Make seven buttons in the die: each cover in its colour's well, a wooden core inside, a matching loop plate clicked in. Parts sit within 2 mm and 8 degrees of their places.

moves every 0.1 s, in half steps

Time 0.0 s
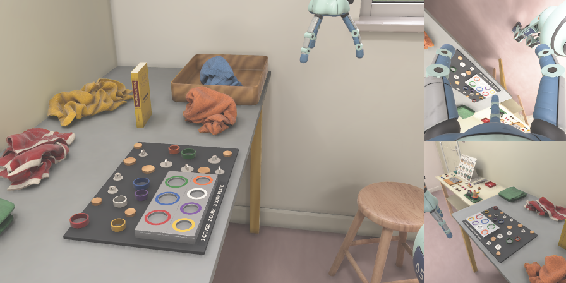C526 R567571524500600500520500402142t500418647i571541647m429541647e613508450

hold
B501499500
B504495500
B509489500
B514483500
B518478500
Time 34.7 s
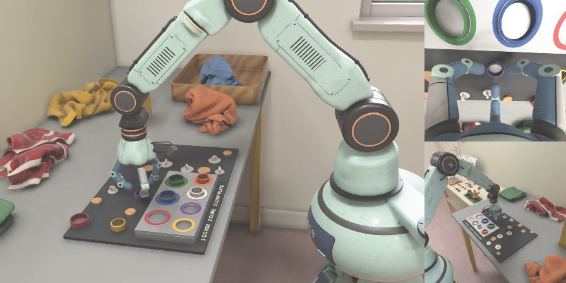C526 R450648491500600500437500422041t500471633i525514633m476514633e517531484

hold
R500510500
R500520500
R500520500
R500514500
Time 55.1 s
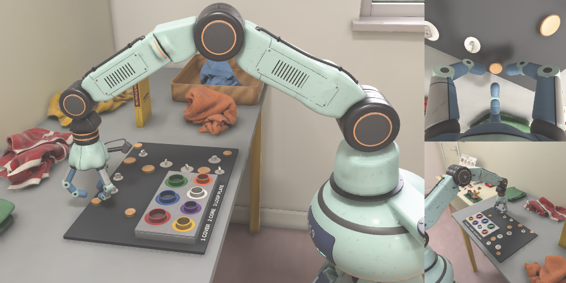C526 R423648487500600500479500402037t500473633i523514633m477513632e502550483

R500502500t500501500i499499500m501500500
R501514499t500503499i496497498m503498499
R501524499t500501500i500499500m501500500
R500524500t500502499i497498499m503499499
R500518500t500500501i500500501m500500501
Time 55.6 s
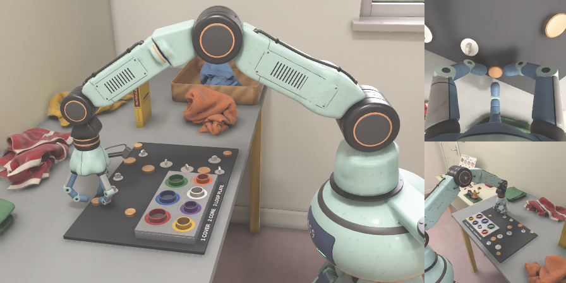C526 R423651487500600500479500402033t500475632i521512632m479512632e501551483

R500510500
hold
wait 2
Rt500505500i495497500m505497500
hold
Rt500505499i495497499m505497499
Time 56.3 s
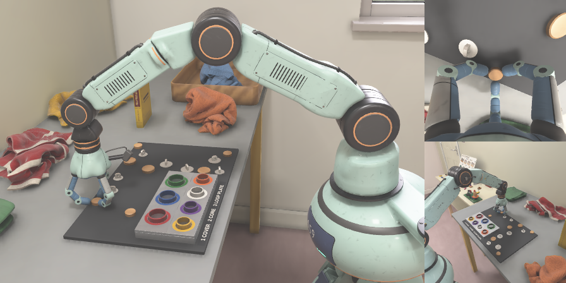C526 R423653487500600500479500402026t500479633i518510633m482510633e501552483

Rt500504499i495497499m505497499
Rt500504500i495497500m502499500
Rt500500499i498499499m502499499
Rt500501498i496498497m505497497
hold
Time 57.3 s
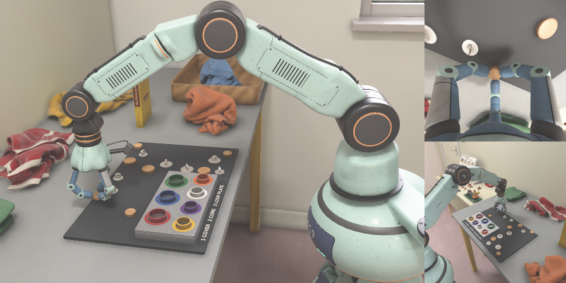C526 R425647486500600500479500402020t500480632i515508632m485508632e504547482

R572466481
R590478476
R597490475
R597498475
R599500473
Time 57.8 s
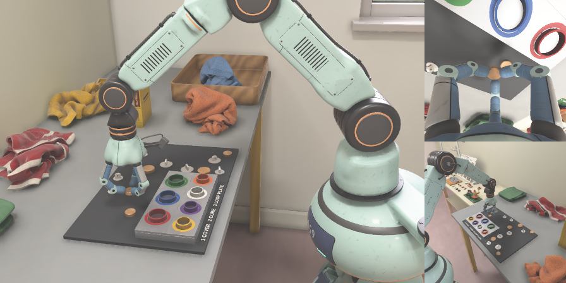C526 R446642480499600500479500402020t500480632i515508632m485508632e520529479

R597500475
R599500473
R594500475
R586500478
R573502482
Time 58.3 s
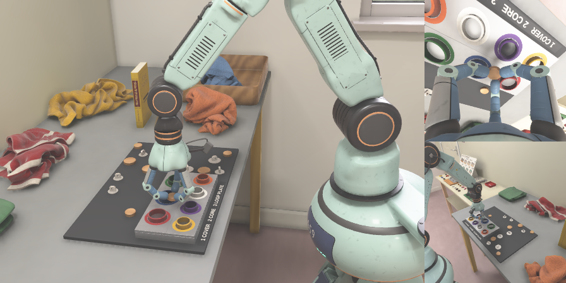C526 R472642473499600500479500402020t500480632i515508632m485508632e535517476

R556506485
R534506491
hold
R501502499
hold
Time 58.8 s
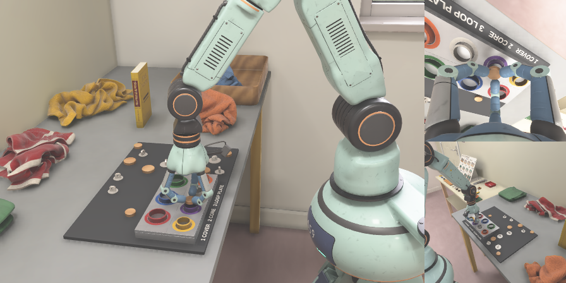C526 R482643470500600500479500402020t500480632i515508632m485508632e540515476

R500500500i496495497m505495496
R500502500
R500506497
R501512496
R500516497
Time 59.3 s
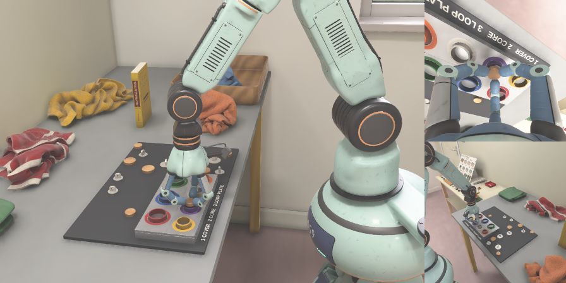C526 R482645470500600500479500402020t500480632i516506632m485508632e539516475

R500512500
R500506500i494498497
hold
hold
Rt500504498i496498497m504497497
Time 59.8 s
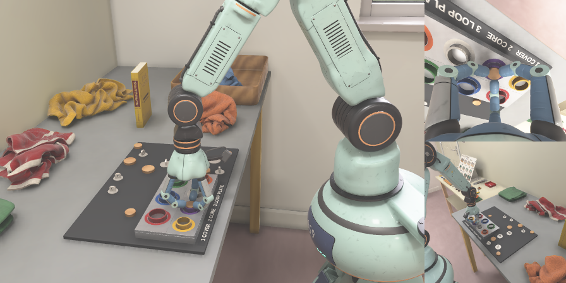C526 R482646470500600500479500402020t500480632i516507632m484507632e537516475

Rt500501499i499499499m502499499
Rt500499500i501500500m499501500
Rt500496500i503502500m497502500
Rt500494500i505503500m495503500
Rt500494501i506504501m494504501
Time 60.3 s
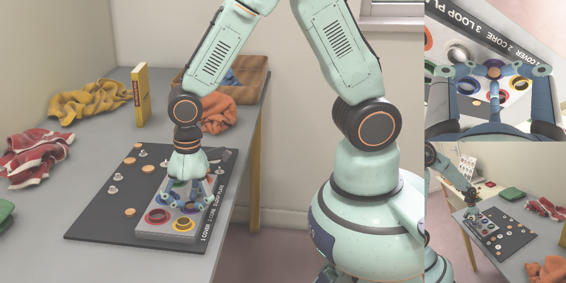C526 R482646470500600500479500402026t500477632i518508632m482509632e537516475

Ri504504501m496503501
Rt500500501
R499498501t500502500
R499490504i500501500m500501500
R494482511
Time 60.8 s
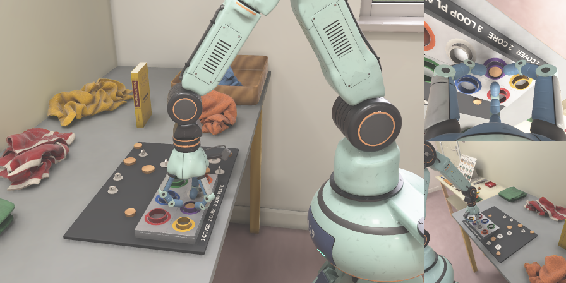C526 R482645471500600500479500402033t500475633i522512633m478512633e538516475

R485482533
R472488557
R461494577
R456498588
R453500594
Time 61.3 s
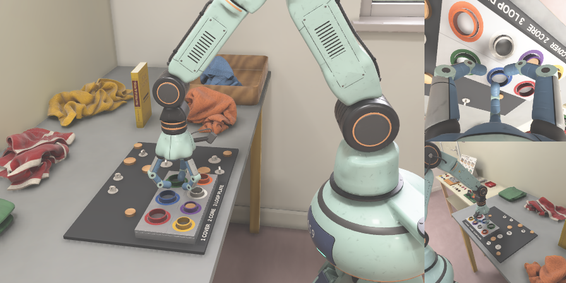C526 R473643489500600499479499402033t500475633i521512633m479512633e535518481

R453500594
R453500594
R454500595
R454500592
R453500594
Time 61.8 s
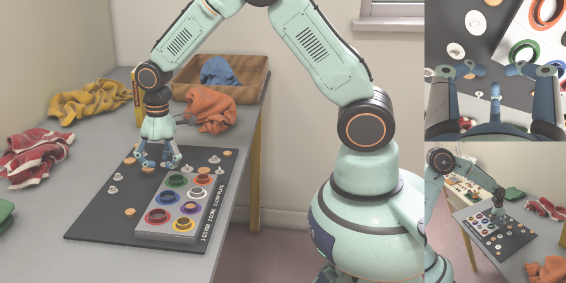C526 R460642515501600499479499402033t500475633i521512633m479512633e526525492

R452500595
R453500597
R454500595
R454500592
R453500594
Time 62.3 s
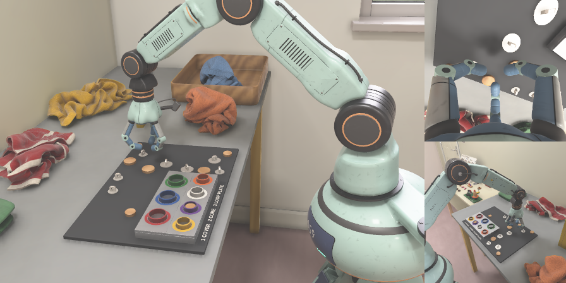C526 R449642539501600499479499402033t500475633i521512633m479512633e516536505

R452502595
R453508591
R459514585
R470524563
R479528541
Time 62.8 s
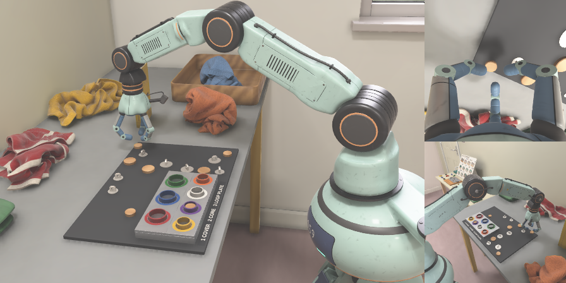C526 R438646563501600499479499402033t500475633i521512633m479512633e508554519

R490520519
hold
hold
hold
R499514499
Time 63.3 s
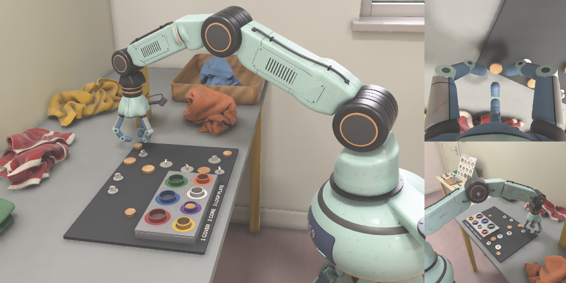C526 R437648564500600500479500402033t500475633i521512633m479512633e507558521

R500526497
R500526497
R501518499
R500510500
hold
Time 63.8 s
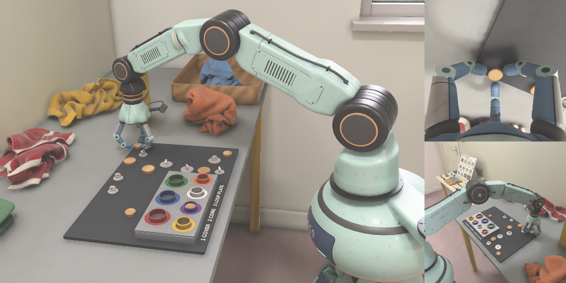C526 R437653564500600500479500402033t500475633i521512633m479512633e506560521

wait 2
Rt500505500i495498500m504497500
hold
Rt500504500i496497500m505497500
Rt500503500i496497500m505498500
Rt500503500i496497500m505498500
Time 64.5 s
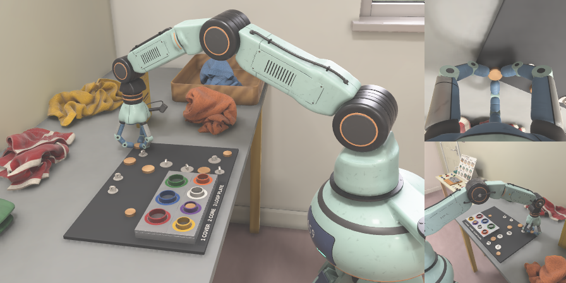C526 R437653564500600500479500402022t500480633i517509633m484509633e506560521

Rt500499500i499500500m501500500
Rt500501498i497498497m503498497
Rt500502497i495497496m504497496
R500496500t500502498
R501486499t500503499m504498498
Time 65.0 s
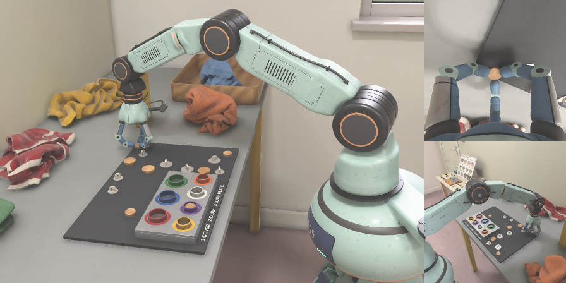C526 R437653564500600500479500402020t500480632i515509632m485508632e506560521

R504472493t500504498i495497497
R511460483m505497497
R522456463t500505497i494496496m506497496
R539466440
R549476424
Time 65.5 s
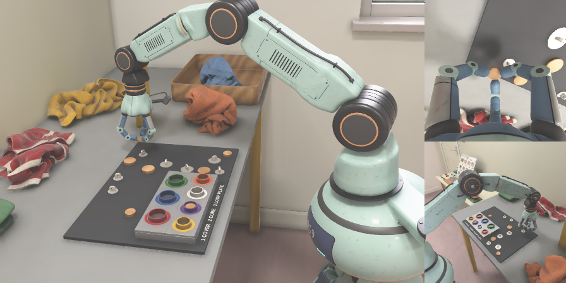C526 R442643556500600500479500402020t500480632i515509632m485509632e511547515

R551488419
R553496417
R551500419
R553500417
R553500420
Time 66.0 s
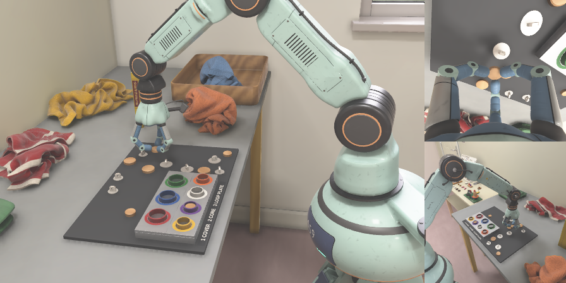C526 R456642533500600500479500402020t500480632i515509632m485509632e521530501

R553500417
R553500417
R553500417
R551500419
R553500417
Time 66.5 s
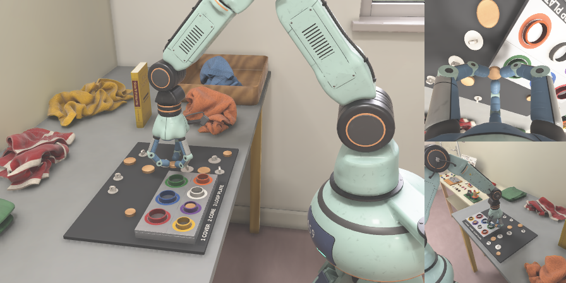C526 R470642510500600500479500402020t500480632i515509632m485509632e531520490

R550500420
R549500422
R547500426
R539502440
R529506456
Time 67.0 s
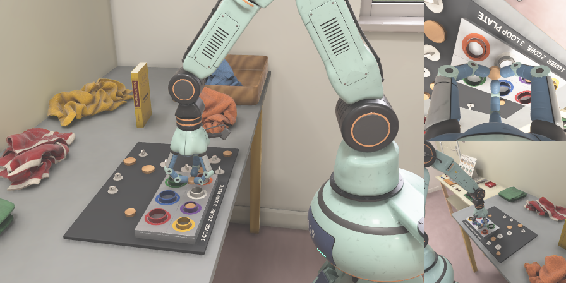C526 R483642490500600500479500402020t500480632i515509632m485509632e541515482

R518506473
R507502487
hold
hold
hold
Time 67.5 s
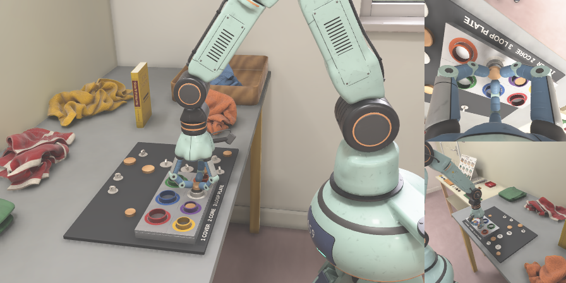C526 R485643486500600500479500402020t500480632i515509632m485509632e542514481

R500506500m505496497
R499510499
R499514499
R500514500501500501500
R500510500
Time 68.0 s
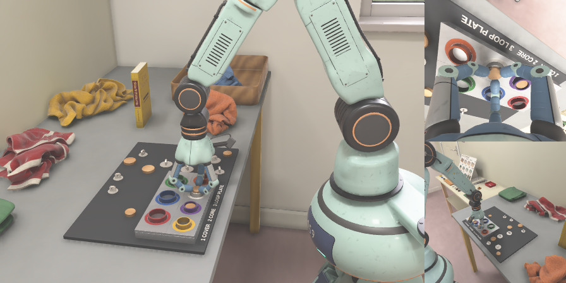C526 R485646486500600500479500402020t500480632i515509632m485508632e540515481

hold
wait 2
Rt500503498i497498498m503498498
Rt500499500i499500500m501500500
Rt500498500i502501500m498501500
Rt500495500i504502500m496502500
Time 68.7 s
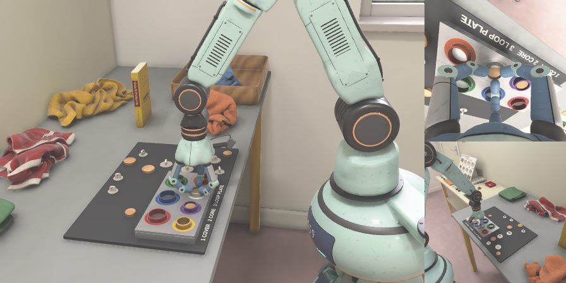C526 R485646486500600500479500402022t500479632i516509632m484509632e539515481

Ri506503500m494504500
hold
hold
hold
R501496501
R503486506
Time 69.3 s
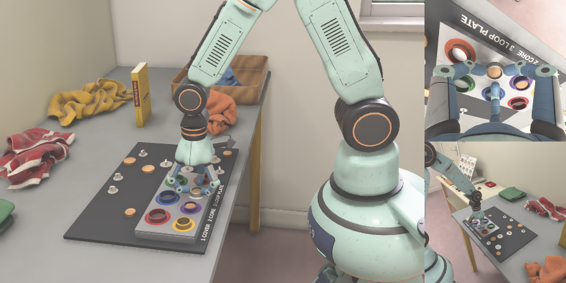C526 R485646486500600500479500402033t500475632i521512632m479512632e540515481

R507482521
R513486544i501501500
R521492565
R528496580
R531498592
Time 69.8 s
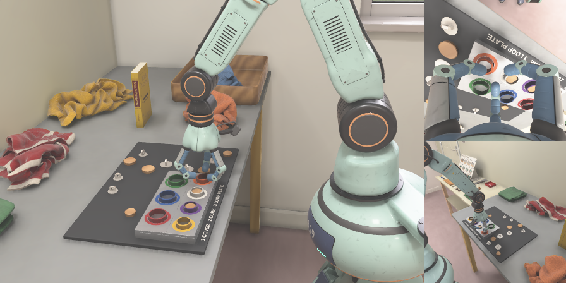C526 R490643500500600500479500402034t500475632i522513632m479512632e544513485

R531498594
R531500592
R529500590501500499500
R529500593
R529502593
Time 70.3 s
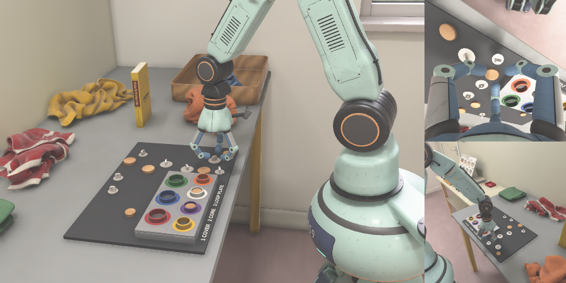C526 R498643525500600499479499402034t500475632i522513632m479512632e545513493

R529504590
R528510586
R522518572
R516528549
R509524528
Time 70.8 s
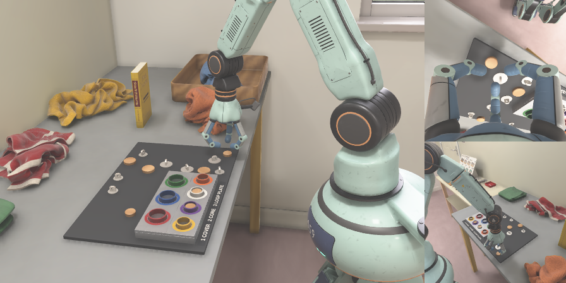C526 R505646546500600499479499402034t500475632i522513632m479512632e542517504

R504512510
hold
hold
hold
R499514501
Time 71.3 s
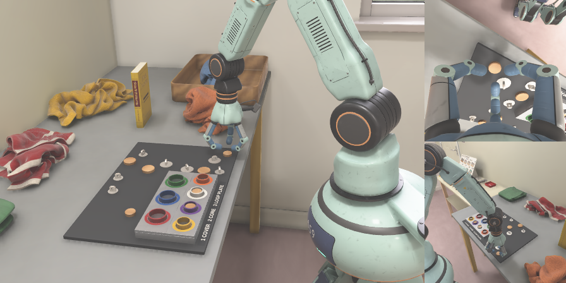C526 R506648547500600500479500402034t500475632i522513632m479512632e542518506

R500526503
R501526501
R501518499
R500508500
hold
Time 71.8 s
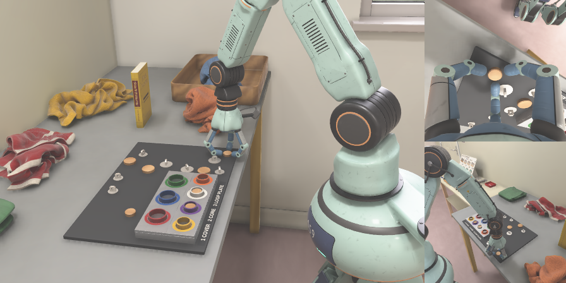C526 R506653548500600500479500402034t500475632i522513632m479512632e539520508

R500500500
hold
Rt500505500i496498500m504498500
hold
Ri496498500m504498500
Rt500503500i496498500m504497500
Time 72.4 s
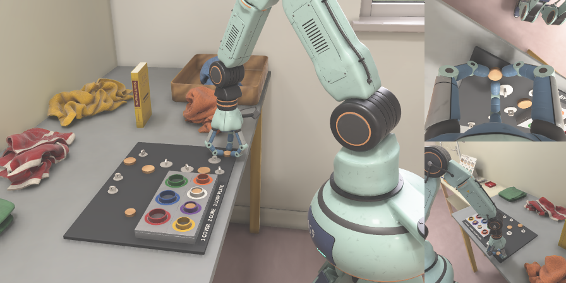C526 R506653548500600500479500402025t500480632i518511632m483510632e539520508

Ri496498500m504497500
Rt500503500i496498500m504497500
Rt500499500i500499500m500499500
Rt500501499i498498498m503498498
R500500500t500502498i496497497m505497496
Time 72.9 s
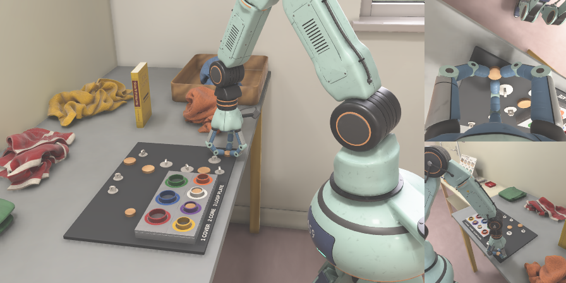C526 R506653548500600500479500402020t500481632i516509632m485508632e539520508

R500492500i496498498
R499482499t500503498
R494466489m504498498
R488456472
R480460447i496498497
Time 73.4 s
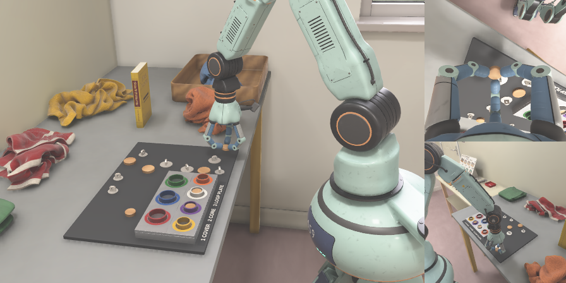C526 R504645543500600500479500402020t500481632i516509632m485509632e542517503

R472470423
R468484413
R466496411
R466500411t500504498i495497497m505497497
R468500410i494496496m506496496
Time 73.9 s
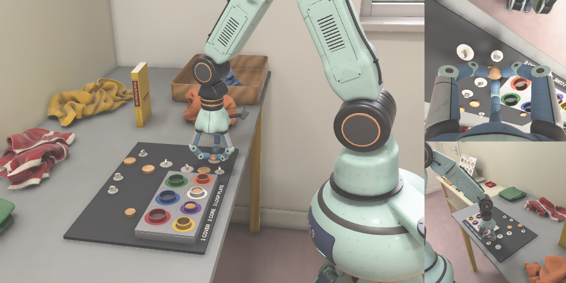C526 R496642522500600501479501402020t500481632i516509632m485508632e544513492

R469500417t500505498
R471502424
R477504441t500505497
R485506461
R493504479t500504497i495497497m505497497
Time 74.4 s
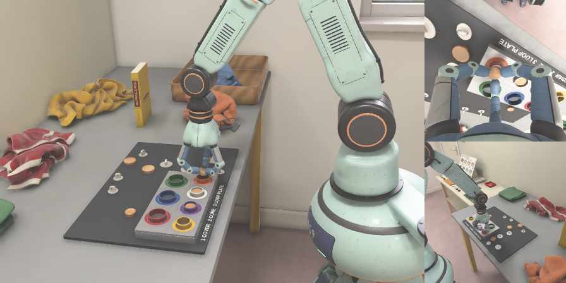C526 R489643503500600501479501402020t500481632i516509632m485508632e543514486

R497502494t500503498i496497498m504497498
hold
hold
R499504499
R499510499
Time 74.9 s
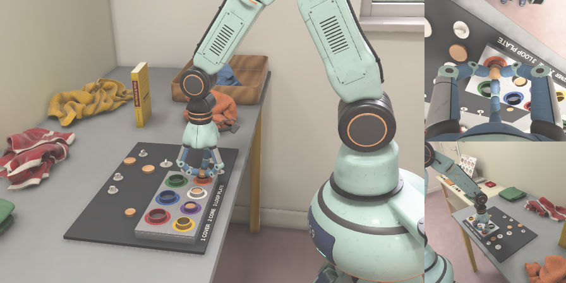C526 R488644502500600500479500402020t500481632i516509632m485508632e542514486

R500514500
R500514500
R500510500
hold
hold
Ri497498498m503498498
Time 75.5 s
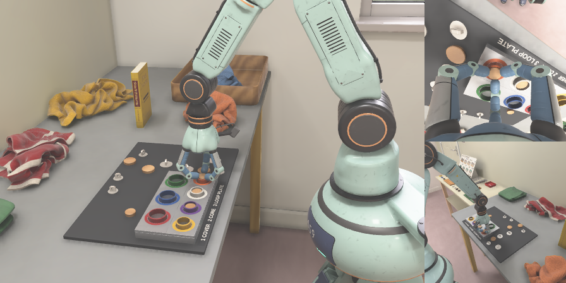C526 R488646502500600500479500402020t500481632i516509632m485508632e540515486

Rt500501499i499499499m501499499
Rt500499500i501501500m499501500
Rt500496500i503502500m497502500
Rt500494500i505503500m495503500
Rt500491500i509505500m490506500
hold
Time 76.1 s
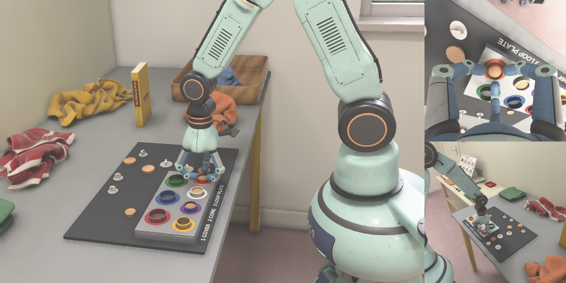C526 R488646502500600500479500402036t500472632i522513632m478512632e540515486

hold
R500498500
R501492501
R502486507
R500488528
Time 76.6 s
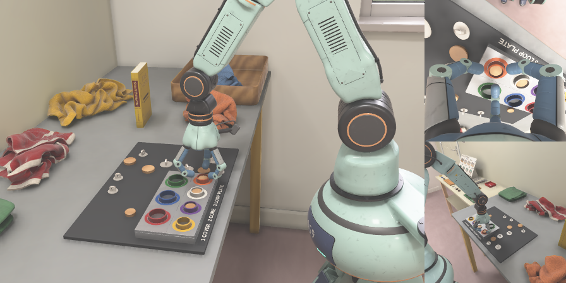C526 R488644504500600500479500402043t500470632i525514632m475515632e541514486

R499496552
R499504569
R500508575
R501516559
R500522540
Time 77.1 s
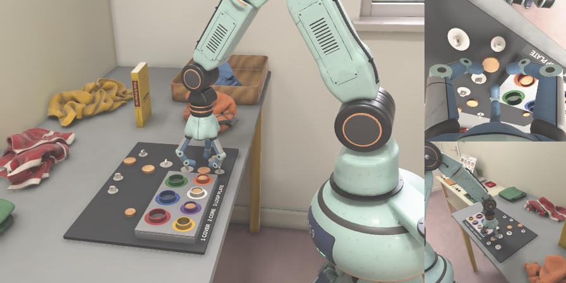C526 R489647521500600499479499402043t500470632i525514632m475515632e538517493

R500514520
R500506506
hold
hold
hold
hold
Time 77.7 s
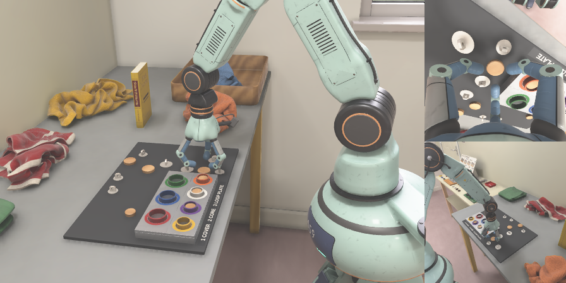C526 R489648522500600500479500402043t500470632i525514632m475515632e537518495

R500512500
R500526500
R500526500
R500518500
hold
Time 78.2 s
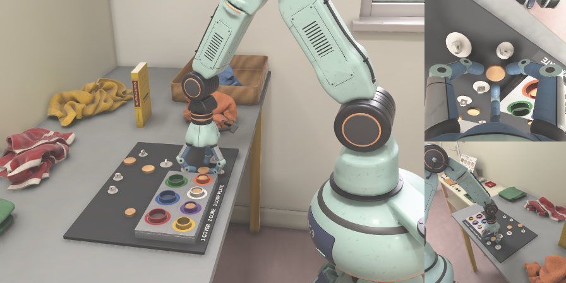C526 R489653522500600500479500402043t500470632i525514632m475515632e533520496

hold
hold
R500502500t500502500i496498500m504498500
hold
Rt500506500i496498500m504498500
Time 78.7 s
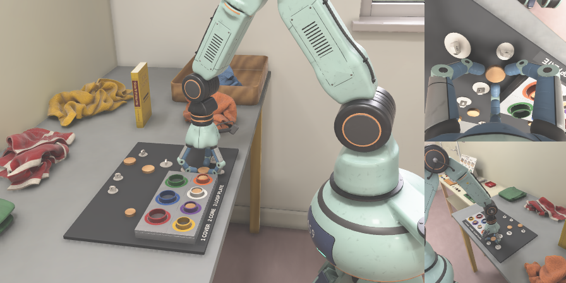C526 R489653522500600500479500402037t500472632i522513632m478513632e533520496

Ri496498500m504497500
Ri496498500m504497500
Rt500503500i496498500m504498500
Rt500499499i499499499m501499499
Rt500501498i496498497m504498497
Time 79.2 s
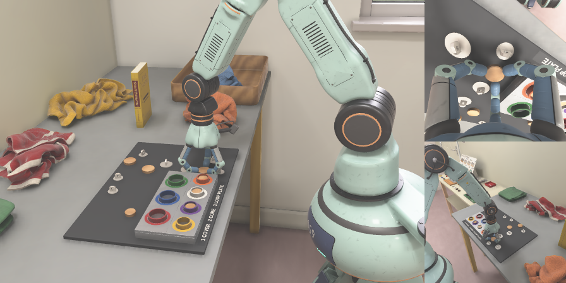C526 R489653522500600500479500402030t500476632i520511633m480511633e533520496

R500496500
R500486500t500504499i496498498m504497498
R494470494i495497498m505497498
R487456485t500505499
R474454466t500505498i494496497m507496497
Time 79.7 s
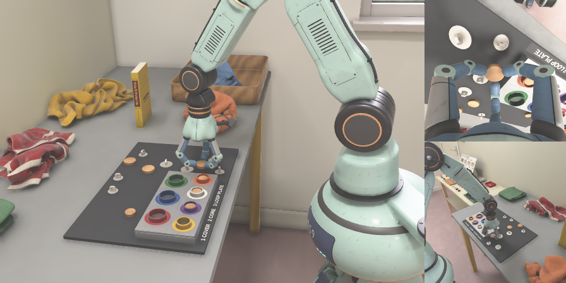C526 R487646520500600500479500402029t500476633i519511632m481511632e537518494

R455460445t500506497m507495496
R444474431
R441490431
R451502441
R467512459
